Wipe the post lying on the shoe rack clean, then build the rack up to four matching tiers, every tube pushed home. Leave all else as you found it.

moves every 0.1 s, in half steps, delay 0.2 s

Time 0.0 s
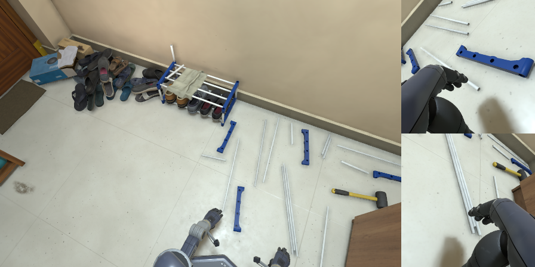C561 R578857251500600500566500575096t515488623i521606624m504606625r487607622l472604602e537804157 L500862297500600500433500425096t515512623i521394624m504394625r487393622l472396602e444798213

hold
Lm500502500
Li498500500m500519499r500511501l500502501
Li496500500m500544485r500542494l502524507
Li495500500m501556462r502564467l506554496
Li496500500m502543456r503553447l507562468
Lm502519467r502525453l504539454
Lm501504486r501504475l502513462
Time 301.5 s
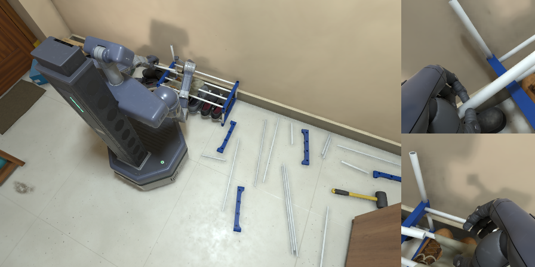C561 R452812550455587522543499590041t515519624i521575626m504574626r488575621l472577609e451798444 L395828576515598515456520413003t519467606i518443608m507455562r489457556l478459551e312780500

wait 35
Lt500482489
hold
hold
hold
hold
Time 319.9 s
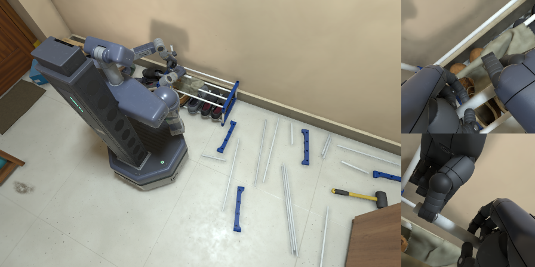C561 R446813540518590540542457580002t518534605i519558607m506544565r491540558l479540553e445805427 L430813546490590457450458424003t518466606i518443608m507455562r489457556l478459551e346763528

Lt500501500i500500501
Lt500502500i499498500
Rr500502499l500501499 Lt500504501i499497500
Lt500504501i499497499
Lt499509500i499488499m500501504r500502503l500501501
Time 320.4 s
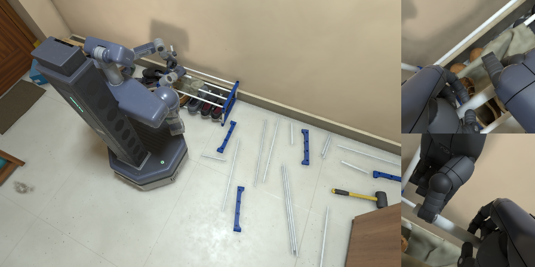C561 R446813540518590540542457580002t517534605i519558607m506545563r490541556l478541551e445805427 L430813546490590457450458424005t518468607i518441609m507455562r489457556l478459551e346763528

Lt498510499i498486499m500502507r501503504l501503503
Lt499508499m500502508r500502507l501502505
Lm500501507r500501505l501501503
Li500499500m500500505r500500504l500500502
L496498501l500500502
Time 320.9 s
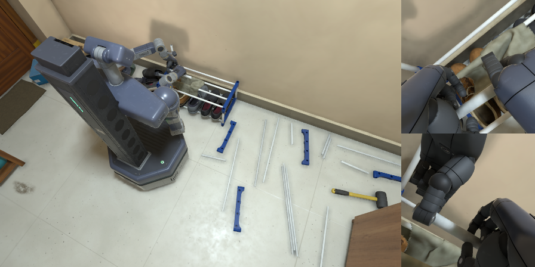C561 R446813540518590540542457580002t517534605i519558607m506545562r490543556l478542551e445805427 L430813546489590457450458424023t516479607i516427608m507457569r490460560l478461554e346763528

L492494506r500500502l501501502
L485486514r500500502l501500502
L479476521m500500501l501500502
L475464529
L475456534l500500501
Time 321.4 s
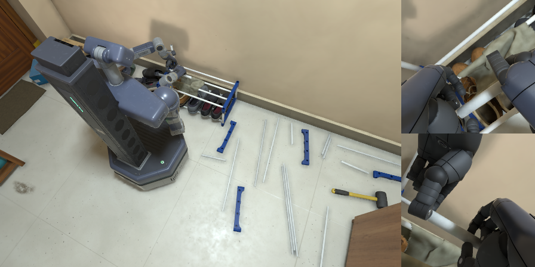C561 R446813540518590540542457580002t517534605i519558607m506545562r490543556l478542551e445805427 L428812548489590457450458424024t517481607i516426608m507457573r490460565l479462558e344762528

L482462529
L487472520
L493484510
hold
hold
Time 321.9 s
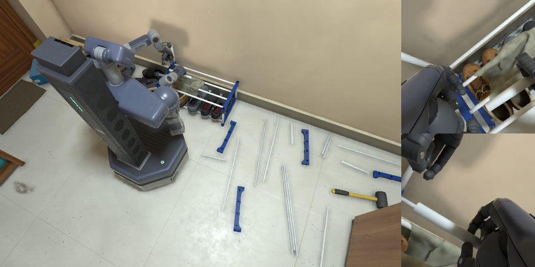C561 R446813540518590540542457580002t517534605i519558607m506545562r490543556l478542551e445805427 L422802555490590457450458424024t517481607i516426608m507457574r490460566l479461559e342758530

hold
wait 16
R504492499504502505500t503518491i504480487
R512482499507502510500
R520470500514504515500
R526460501519506521500
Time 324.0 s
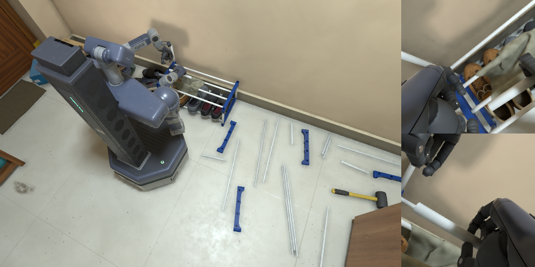C561 R446812540517590540543456579002t517534605i519558607m506545562r490543556l478542551e445805427 L422802556489590457450458424024t517481607i516426608m507457574r490460566l479461559e342758530

R530456500522506526500
R533452500525508529500
R533452500525508529500
R531452501523506527500
R533452500523508527500
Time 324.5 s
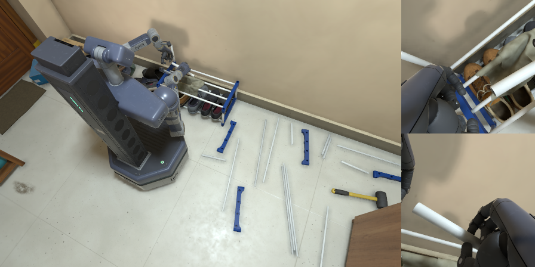C561 R453802541501583555557454568002t517534606i519557608m506545562r490543556l478542551e446805424 L422802556489590457450458424024t517481607i516426608m507457574r490460566l479461559e342758530

R532452499523508527500
R532454499523506527500
R531454501523506527500
R531454501523508527500
R531454501523508527500
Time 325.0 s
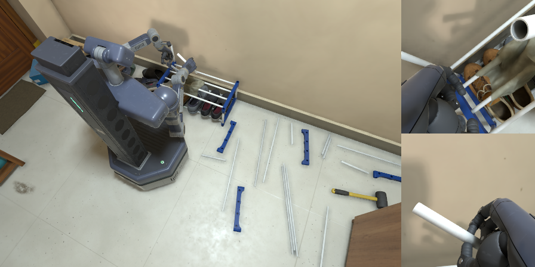C561 R461788542485567572572458555002t517534606i519557608m506545562r490543556l478542551e446805422 L422802556489590457450458424024t517481607i516426608m507457574r490460566l479461559e342758530

R531454501523508527500
R530454500523508527500
R530454500523508527500
R528454501526506528500
R528456501525506529500
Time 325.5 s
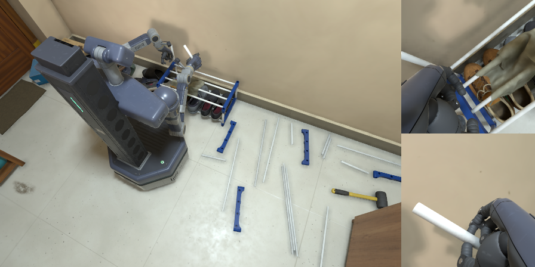C561 R469775543476544586586469540002t517534606i519557608m506545562r490543556l478542551e447805424 L422802556489590457450458424024t517481607i516426608m507457574r490460566l479461559e342758530

R530456503523508527500
R530454503523508527500
R527456502523508527500
R527456502522508526500
R524460502521506524500
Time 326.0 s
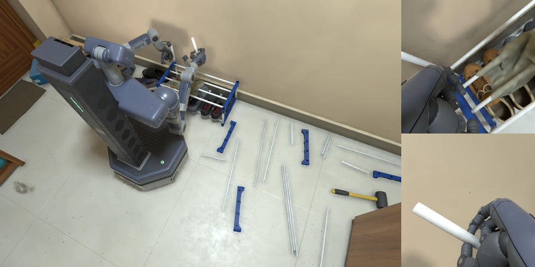C561 R477762544473516595595486529002t517534606i519557608m506545562r490543556l478542551e447804428 L422802556489590457450458424024t517481607i516426608m507457574r490460566l479461559e342758530

R518470501516504518500
R510482500508504511500
R504490499505502506500
hold
hold
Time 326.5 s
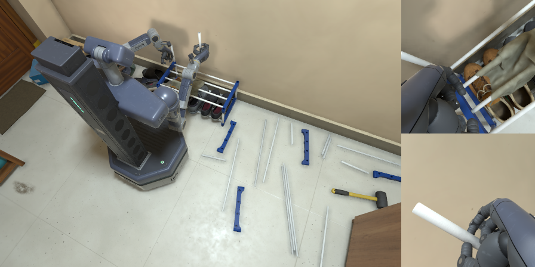C561 R483752545477496597597500523002t517534606i519557608m506545562r490543556l478542551e446803432 L422802556489590457450458424024t517481607i516426608m507457574r490460566l479461559e342758530

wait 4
Li500499500
Lt512494503i500493503m499500506r500500501
Lt536475501i501467507m498489531r500500517l500500505
Lt549455491i504450502m497447551r496473548l496492530
Lt539440475i508443487m498403530r492422547l488458544
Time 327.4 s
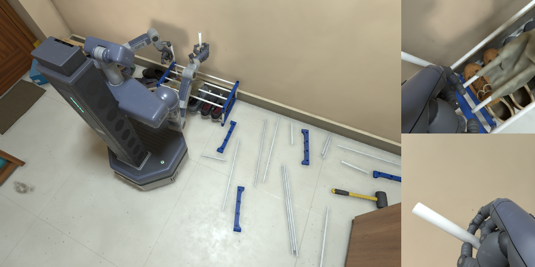C561 R483752545478495597597501523002t517534606i519557608m506545562r490543556l478542551e446803432 L422802556489590457450458424024t519480607i516424608m506457575r490460566l479461559e342758530

Lt510438465i508465485m500401496r492402518l479424525
Lt491456473i507483488r496423488l483424497
Lt488476483m501486491l493459487
Lt493495498i498509509m500507506r501490491l499487490
Lt497514510i491538525m499547521r501519512l500505504
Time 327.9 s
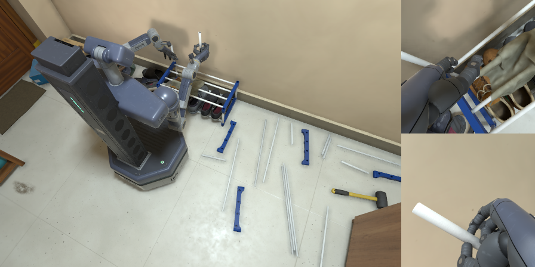C561 R483752545478495597597501523002t517534606i519557608m506545562r490543556l478542551e446803432 L422802556489590457450458424033t566405578i525361601m504353608r482368609l460394598e342758530

Lt489529515i491570528m500588500r504567515l507539514
Lt477542510i495578515m502592464r507595484l516573496
Lt468544497i499554503m502559453r506577451l517570468
Li501529496l507541459
Lt485518496i500510498r501506474l504510471
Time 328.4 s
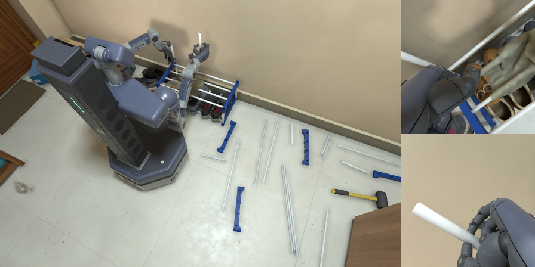C561 R483752545478495597597501523002t517534606i519557608m506545562r490543556l478542551e446803432 L422802556489590457450458424000t548423588i517422629m504438612r486424617l471420604e342758530

Lt494506498i500506498m501501494r500500493l504500490
Lm501500495l501500496
R496502501500498500500 L496500501499500498500t498501499e493494500
R486510505498494501500 L485500504501504494500t499501499i500499500e479502496
R472524513494488502500 L470502507502508489500t499500499e462516486
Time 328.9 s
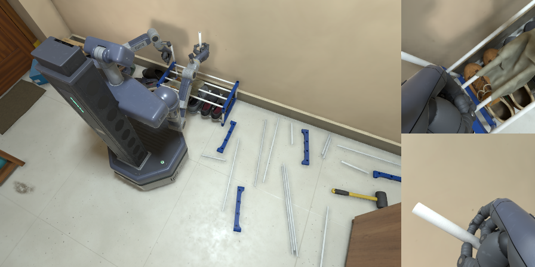C561 R483752545478495597597501523002t517534606i519557608m506545562r490543556l478542551e446803432 L422802556489590457450458424000t523455582i517452624m506457576r490460567l477461561e342758530

R454540522490482503500 L451504512500512480500t499500499i500498501e442530473
R441550527488476507500 L438506517499516473500i500498501e432536464
R433558531486472508500 L430508520500520470500
R430560530488470507500 L429508522501520472500
R427560526488468507500 L429508519501520472500
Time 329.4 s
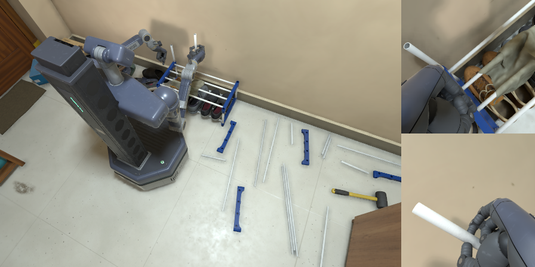C561 R473760550464500593593506535002t517534606i519557608m506545562r490543556l478542551e447803431 L412803559499591458438466430000t521456580i518453624m507457574r490460566l478462560e329763524

R423558518489468508500 L435512514502520473500
R422556514489468508500 L448520507509520476500
R420554510492468509500 L460530500516520481500
R418550504493468510500 L473538491522522486500e484532459
R417550500494468512500 L480544483526522488500e486534455
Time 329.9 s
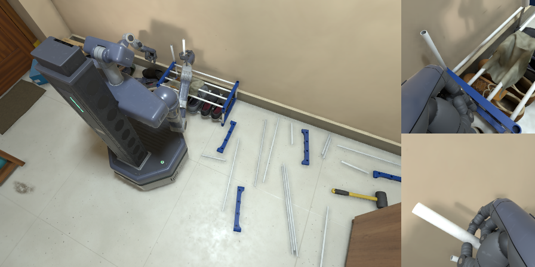C561 R451777556438507578578518560002t517534606i519557608m506545562r490543556l478542551e448804430 L395807564515590459419487443000t521456580i518452625m507457574r490460566l478462560e318773512

R415548497495468514500 L483544480526520488500
R416548491496468515500 L486544481526520488500
R416544486499468516500 L486544481526520488500
R418542482500470517500 L484544482526520488500
R419538479501472522500 L484546482529520488500
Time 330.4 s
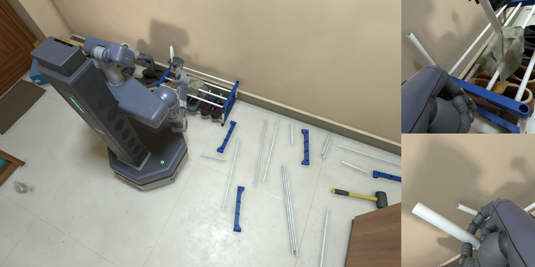C561 R426791555417502556554530579002t517534606i519557608m506545562r490543556l478542551e450804430 L389819561521595477409510460000t521456580i518452625m507457574r490460566l478462560e315783499

R425538477503474523500 L484546482529520488500
R435540477504478525500 L485542484526520488500
R450542480504484522500 L488538484521518491500e507516472
R470546487504492515500 L490528487515512494500e501508482
R487542492503496508500 L492516493509508496500e502504489
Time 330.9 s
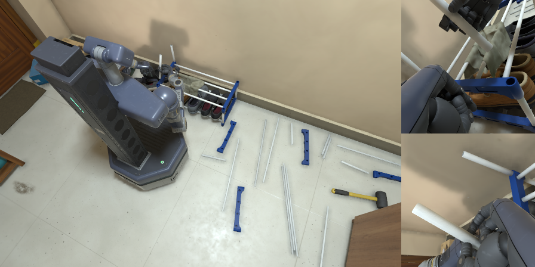C561 R405803549407483533525536590002t517534606i519557607m506545562r490543556l478542551e449804430 L385832557530595497406529482000t521456580i518452625m507457574r490460566l478462560e317792486

R495532496
R499522498
hold
hold
hold
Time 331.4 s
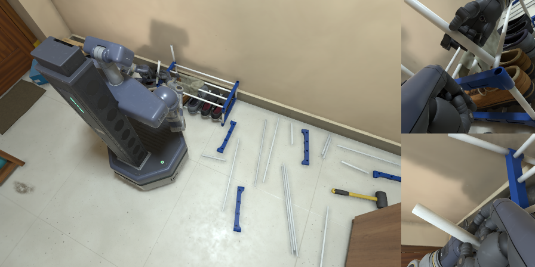C561 R400813547407476529519536591002t517534606i519557607m506545562r490543556l478542551e447803431 L384836555533594503406533491000t521456580i518452625m507457574r490460566l478462560e318794483

hold
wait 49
Rt504518491i504481486
hold
hold
hold
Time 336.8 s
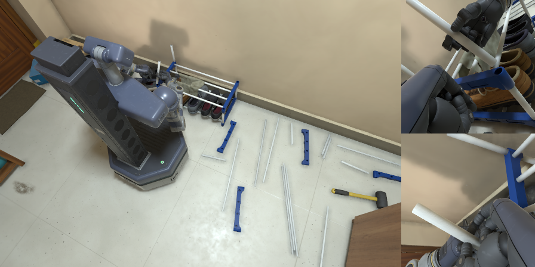C561 R400813547407476529519536591002t518534606i519557607m506545562r490543556l478542551e447803431 L384836555533594503406533491000t521456580i518452625m507457574r490460566l478462560e318794483

hold
hold
hold
hold
hold
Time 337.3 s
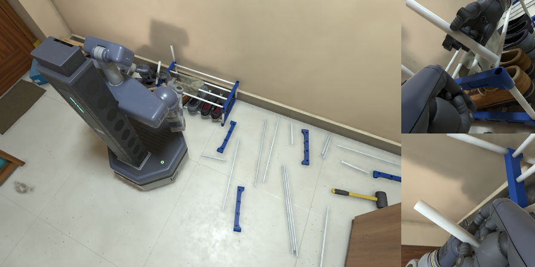C561 R400813547407476529519536591003t519533607i519557606m506545562r490543556l478542551e447803431 L384836555533594503406533491000t521456580i518452625m507457574r490460566l478462560e318794483

hold
hold
Rt502519489i504482488
hold
hold
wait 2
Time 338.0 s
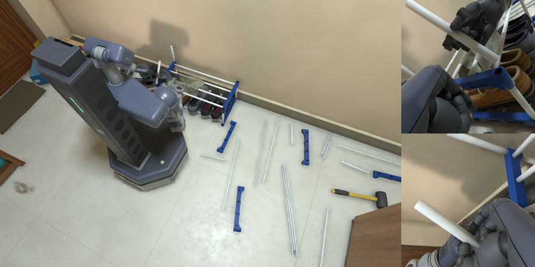C561 R400813547407476529519536591003t519533607i519557606m506545562r490543556l478542551e447803431 L384836555533594503406533491000t521456580i518452625m507457574r490460566l478462560e318794483

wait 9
Ri504482489
hold
hold
hold
hold
hold
Rt501520488
hold
hold
hold
hold
